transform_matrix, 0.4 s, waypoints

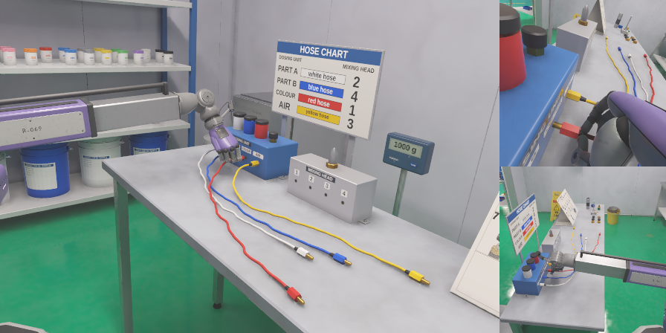R 840 122 39, 31 17 -93, 19 -98 -11, 0, tips 17 38 104, 19 56 104, 7 33 76, -8 29 69, -17 30 61. Base. Camera 455 -1111 479, 32 89 -33, 95 -31 6
matrix: 0.930 0.193 0.314 0.840 0.145 -0.975 0.167 0.122 0.339 -0.110 -0.934 0.039; gripper: 0.000; thumb: 0.017 0.038 0.104; index: 0.019 0.056 0.104; middle: 0.007 0.033 0.076; ring: -0.008 0.029 0.069; little: -0.017 0.030 0.061
base: 0.000 0.000 0.000

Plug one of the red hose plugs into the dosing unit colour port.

matrix: 0.929 0.192 0.315 0.845 0.145 -0.975 0.167 0.124 0.339 -0.110 -0.934 0.039; thumb: 0.018 0.043 0.101; index: 0.020 0.050 0.101; middle: 0.007 0.032 0.073; ring: -0.008 0.029 0.066; little: -0.016 0.031 0.059
